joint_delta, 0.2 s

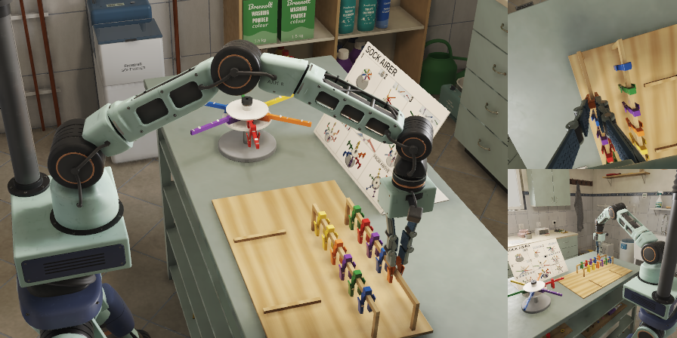R joints 12 55 -19 61 17 66 61, 629 -231 972, 0 1 -100, -100 2 0, 14. Torso joints 408. Base. Camera 3 -1294 1980, 24 80 -55, 96 -28 0

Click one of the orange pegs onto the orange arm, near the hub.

R497468494470491562511486 B500500500
